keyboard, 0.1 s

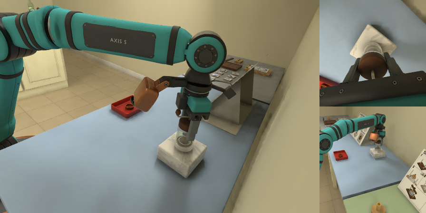R 113 303 396, 0 100 0, 16 0 -99, 55. Camera 423, 5 51 86, 99 -10 0

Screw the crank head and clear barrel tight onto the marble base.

> e1 z17
